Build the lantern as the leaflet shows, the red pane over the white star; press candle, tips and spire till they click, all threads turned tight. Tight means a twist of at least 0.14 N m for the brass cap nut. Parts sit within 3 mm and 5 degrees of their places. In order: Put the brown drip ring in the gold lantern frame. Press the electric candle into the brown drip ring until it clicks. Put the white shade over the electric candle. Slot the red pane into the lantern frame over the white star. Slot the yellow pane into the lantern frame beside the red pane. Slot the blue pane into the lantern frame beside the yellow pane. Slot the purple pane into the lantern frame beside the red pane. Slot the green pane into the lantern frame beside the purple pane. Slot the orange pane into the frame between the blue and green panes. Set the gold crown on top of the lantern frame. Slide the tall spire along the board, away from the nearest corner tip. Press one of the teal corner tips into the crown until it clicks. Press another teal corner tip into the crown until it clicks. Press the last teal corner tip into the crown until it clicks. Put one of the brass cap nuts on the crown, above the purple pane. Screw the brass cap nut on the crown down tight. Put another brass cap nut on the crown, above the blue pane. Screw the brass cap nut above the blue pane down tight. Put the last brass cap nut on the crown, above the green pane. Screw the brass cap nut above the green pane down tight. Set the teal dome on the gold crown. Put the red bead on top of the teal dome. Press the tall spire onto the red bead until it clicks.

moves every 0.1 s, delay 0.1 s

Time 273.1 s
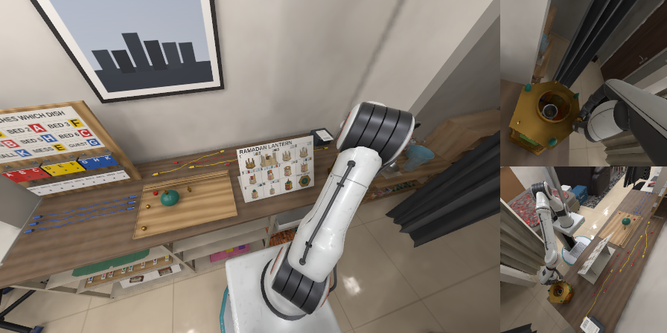C548 R640662391501600500598499482005t530553677i525588679m507571677r486558588l469558579e557550314 E485548

Rt501496500i503503500m496505501
Rt493495500i508499500m500508500
Rt485497500i513493500m506513500
Rt482501500i513488500m510514500
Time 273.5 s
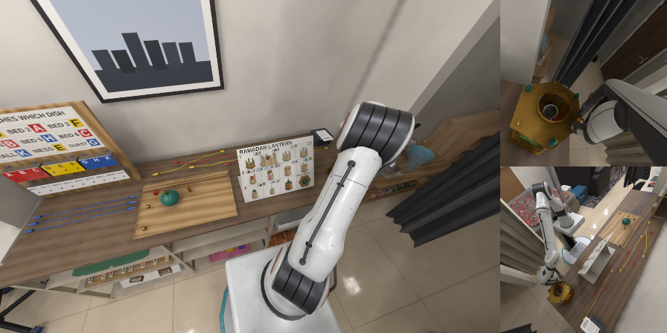C548 R640662391501600500598499482013t530549677i529591679m502576678r486558588l469558579e557550313 E485548

Rt487504500i508489500m510509500
Rt496509499i500491499m506499499
Rt504515498i494491498m502491498
Rt508517496i492490497m500489497
